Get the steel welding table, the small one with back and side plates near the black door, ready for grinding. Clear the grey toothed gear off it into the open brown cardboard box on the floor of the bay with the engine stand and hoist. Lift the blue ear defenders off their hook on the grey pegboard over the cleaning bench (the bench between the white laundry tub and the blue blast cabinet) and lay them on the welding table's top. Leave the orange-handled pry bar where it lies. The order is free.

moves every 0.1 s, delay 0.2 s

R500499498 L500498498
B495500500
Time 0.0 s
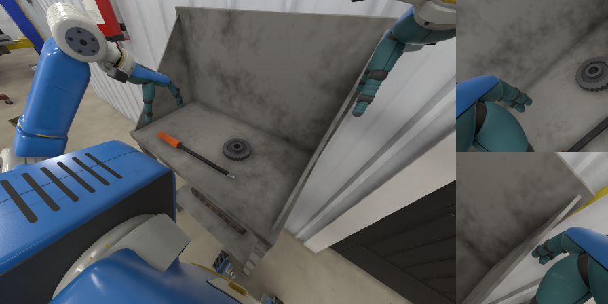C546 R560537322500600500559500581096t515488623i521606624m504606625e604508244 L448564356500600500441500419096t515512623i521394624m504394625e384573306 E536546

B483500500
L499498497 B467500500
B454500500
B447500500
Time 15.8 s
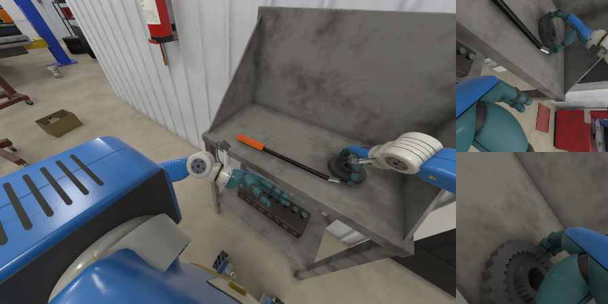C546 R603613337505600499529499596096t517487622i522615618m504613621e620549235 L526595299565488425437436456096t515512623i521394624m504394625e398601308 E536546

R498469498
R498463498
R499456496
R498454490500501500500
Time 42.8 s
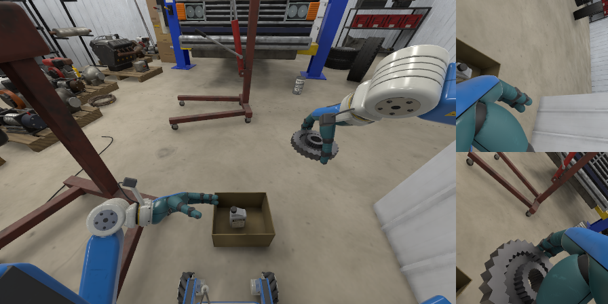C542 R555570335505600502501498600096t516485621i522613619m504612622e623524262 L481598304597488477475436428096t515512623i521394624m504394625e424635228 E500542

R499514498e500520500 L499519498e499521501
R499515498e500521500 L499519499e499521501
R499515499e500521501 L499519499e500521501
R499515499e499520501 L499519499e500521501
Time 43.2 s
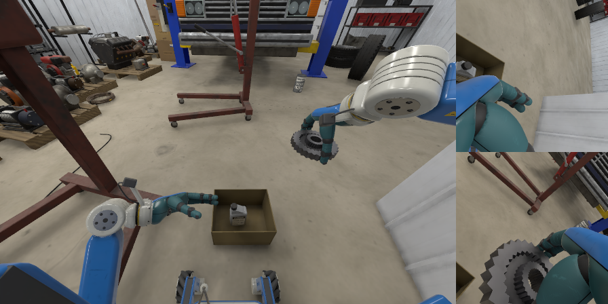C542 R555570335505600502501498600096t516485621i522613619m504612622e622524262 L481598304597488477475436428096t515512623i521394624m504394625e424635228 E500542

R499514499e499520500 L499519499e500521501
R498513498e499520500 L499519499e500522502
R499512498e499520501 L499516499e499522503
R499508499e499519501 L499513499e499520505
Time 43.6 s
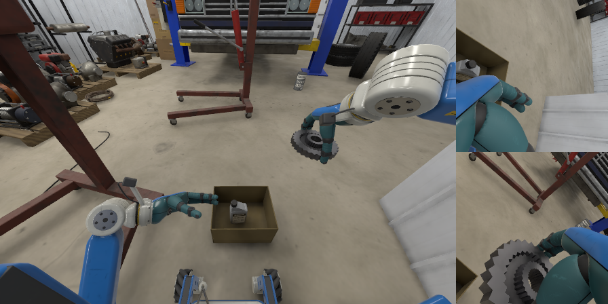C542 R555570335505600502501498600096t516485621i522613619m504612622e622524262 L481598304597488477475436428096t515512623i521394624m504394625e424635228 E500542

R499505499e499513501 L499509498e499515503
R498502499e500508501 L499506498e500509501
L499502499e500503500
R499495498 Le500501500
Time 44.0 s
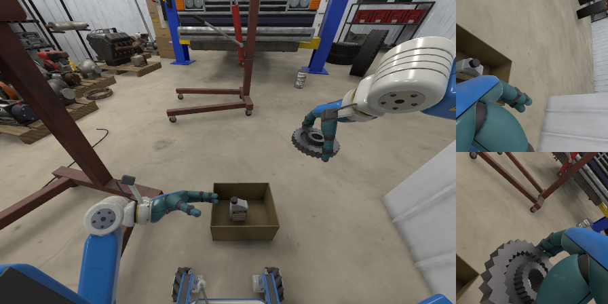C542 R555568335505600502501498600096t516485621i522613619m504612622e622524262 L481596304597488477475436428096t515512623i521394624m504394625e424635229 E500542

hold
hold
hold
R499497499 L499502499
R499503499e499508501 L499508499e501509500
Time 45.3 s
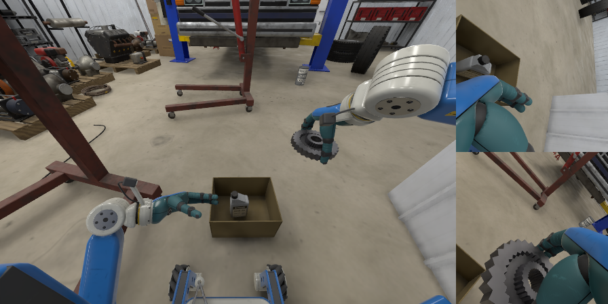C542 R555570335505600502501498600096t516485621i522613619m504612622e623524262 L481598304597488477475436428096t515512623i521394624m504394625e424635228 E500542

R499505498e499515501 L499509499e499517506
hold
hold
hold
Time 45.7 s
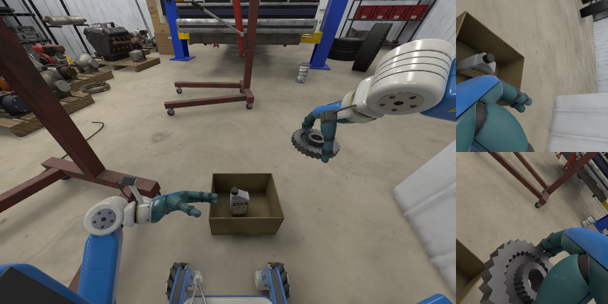C542 R555568335505600502501498600096t516485622i522613619m504612622e622525262 L481596304597488477475436428096t515512623i521394624m504394625e424635229 E500542

hold
R499495499
R499496500
R498501502
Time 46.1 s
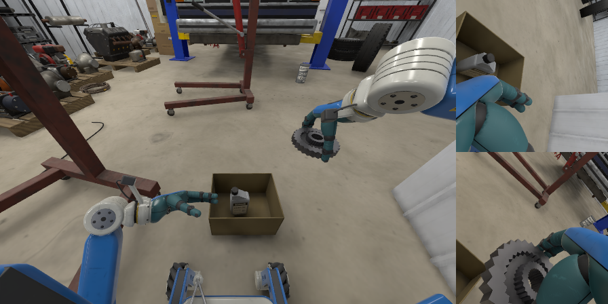C542 R555568335505600502501498600096t516485621i522613619m504612622e622525262 L481596304597488477475436428096t515512623i521394624m504394625e424636229 E500542

R496507505
R494515509
R492522512
R490530515
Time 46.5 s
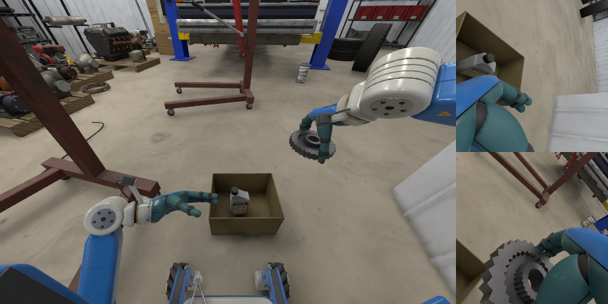C542 R554572337505600502501498600096t516485621i522613619m504612622e622526264 L481596304597488477475436428096t515512623i521394624m504394625e424636229 E500542

R489536518
R489540521
R488543522501499500500
R487544522e488522530
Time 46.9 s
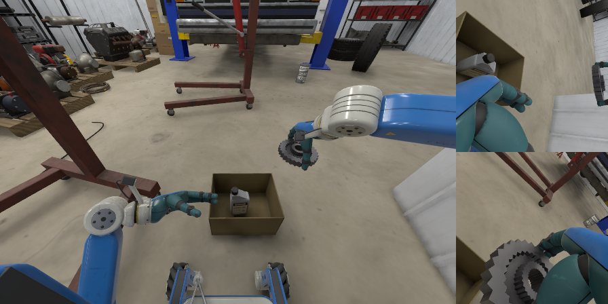C542 R551587344505600502501498600096t516485621i522613619m504612622e620530273 L481596304597488477475436428096t515512623i521394624m504394625e424636229 E500542

R487543522e488523528
R487543523e485524528
R488543522
R487544523501499500500
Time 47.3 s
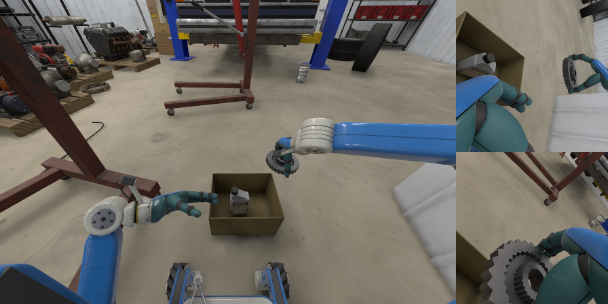C542 R546608354505600502500498600096t516485622i522613619m504612622e616540286 L481596304597488477475436428096t515512623i521394624m504394625e424636229 E500542

R488543522
R488543522
R490541519
R493539514
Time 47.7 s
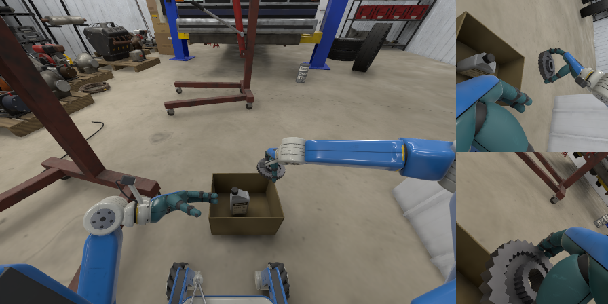C542 R541628363505600501499499600096t516485621i522613619m504612622e609552296 L481596304597488477475436428096t515512623i521394624m504394625e424636229 E500542

R496536508
R498529503
R500523501
R500515500
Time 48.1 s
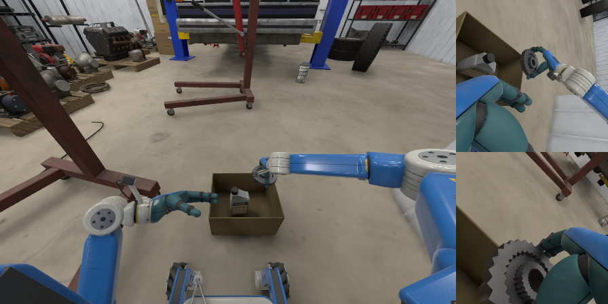C542 R539647368505600502499498600096t516485622i522613619m504612622e602564301 L481596304597488477475436428096t515512623i521394624m504394625e424636229 E500542

R500509500t498537503i498475506m501480503
hold
R500495499
hold
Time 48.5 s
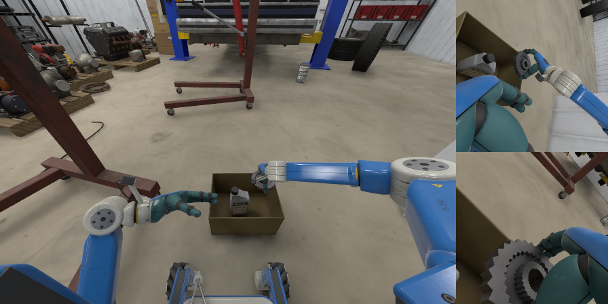C542 R539656369505600502499498600096t516485622i522613619m504612623e601571302 L481596304597488477475436428096t515512623i521394624m504394625e424636229 E500542

hold
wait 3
R500493502
hold
R500493501
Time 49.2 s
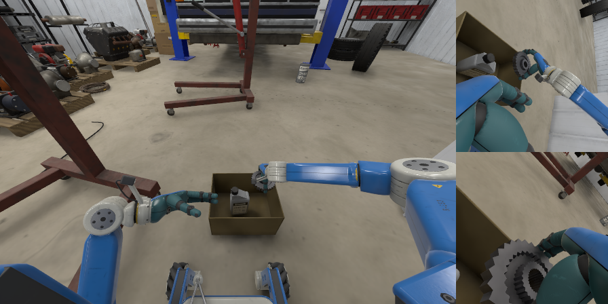C542 R539656368505600502499498600096t516485621i522613619m504612623e601571301 L481596304597488477475436428096t515512623i521394624m504394625e424636229 E500542

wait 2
R501499500
R502506499
R502514498
R501517498
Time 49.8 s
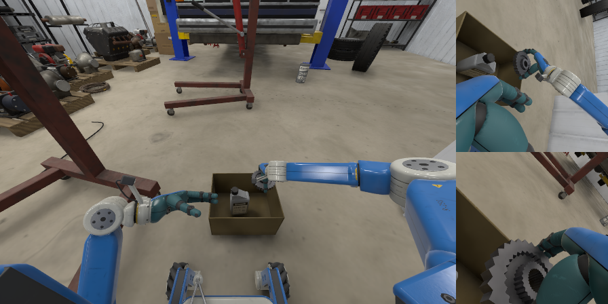C542 R539656369505600502499498600096t516485622i522613619m504612623e600571302 L481596304597488477475436428096t515512623i521394624m504394625e424636229 E500542

R501519499
R502520499500500500500
R501522499
R501523499
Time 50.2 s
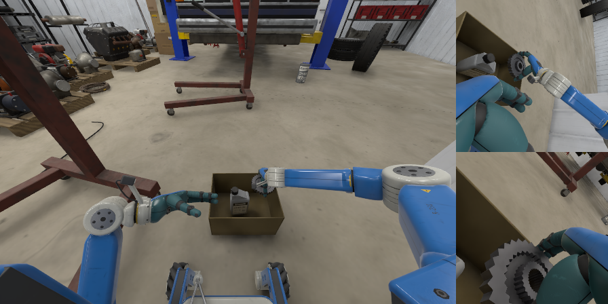C542 R540665369505600502499498600096t516485621i522613619m504612623e599576301 L481596304597488477475436428096t515512623i521394624m504394625e424636229 E500542

R500526500
R500528500
R499530500
R500530500
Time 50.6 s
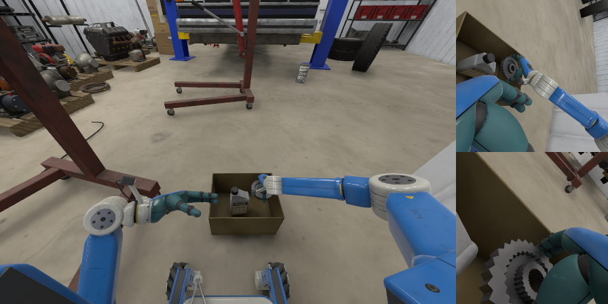C542 R541678369505600502499499600096t515485621i522613619m504612623e595584301 L481596304597488477475436428096t515512623i521394624m504394625e424636229 E500542

R500531500
R499531499e477512507
R498525498e470494521
R499518500e462480531
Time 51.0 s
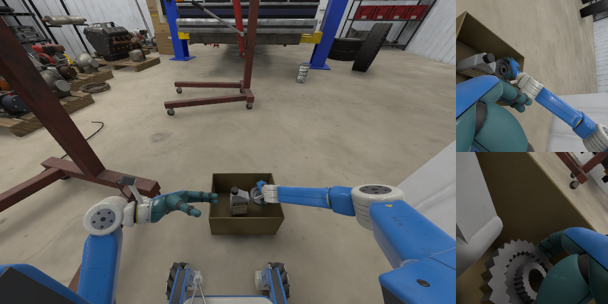C542 R541693369505600501499499600096t515485621i522613619m504612623e589594300 L481596304597488477475436428096t515512623i521394624m504394625e424636229 E500542

R501514500e455479530
R503515502e455489521
R503516502e460503510
R502516502500501499500e467511503
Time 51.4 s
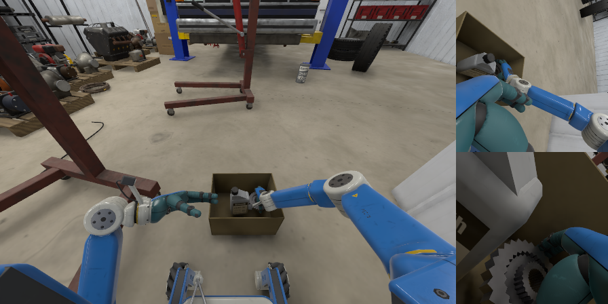C542 R540706368505600502499498600096t515485621i522613619m504612623e574590309 L481596304597488477475436428096t515512623i521394624m504394625e424636229 E500542

R499512500e474512499
R500508500e481511498 L500498499
R500505500e485510498
R500502501e490503500
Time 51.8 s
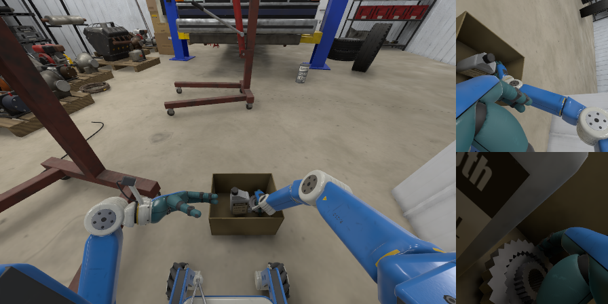C542 R541715369505600501499499600096t515485621i522613619m504612623e560593310 L481596304597488477475436428096t515512623i521394624m504394625e424636229 E500542

Re495499502
hold
hold
hold
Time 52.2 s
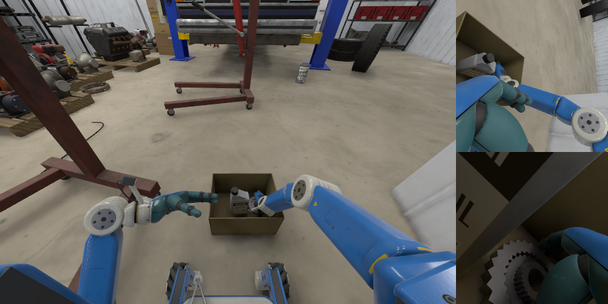C542 R541717369506600502499498600096t515485621i522613619m504612623e555595310 L481596304597488477475436428096t515512623i521394624m504394625e424636229 E500542

R500500500t499519504i499487504m501490502
Rt500499500i500500501m500500501
Rt500498499i500502499m500502499
R500500499t500497498i500504497m500504497
Rt500495496i500509492m500509492
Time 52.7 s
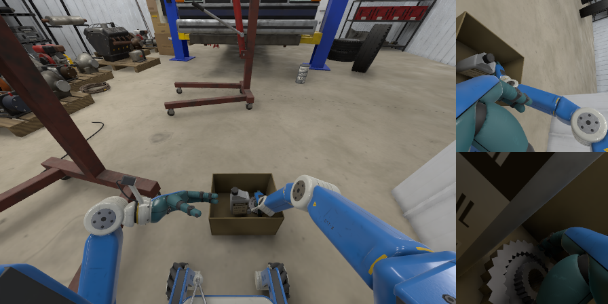C542 R541717369506600502499498600096t515484621i522614619m504613623e555596310 L481596304597488477475436428096t515512623i521394624m504394625e424636230 E500542

Rt500490493i499511491
Ri499506496m500505496
Rt498496497i500498502
Rt500499499
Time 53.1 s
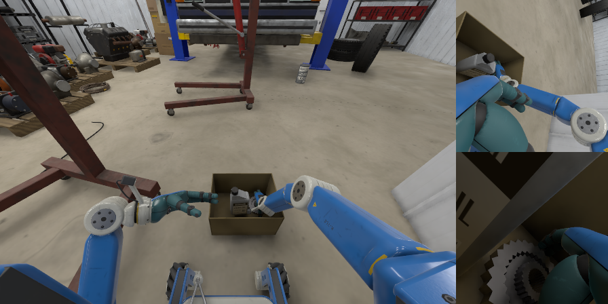C542 R541717369506600502499498600096t515477617i522622613m504620617e555596310 L481596304597488477475436428096t515512623i521394624m504394625e424636230 E500542

Rt501500500
Ri500499501
hold
hold
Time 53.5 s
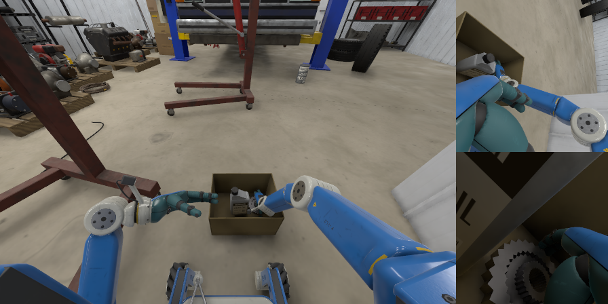C542 R541717369506600502499498600096t515473614i522621614m504622616e555596310 L481596304597488477475436428096t515512623i521394624m504394625e424636230 E500542

hold
hold
R501499500
R501500500
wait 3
R500489499e512491504
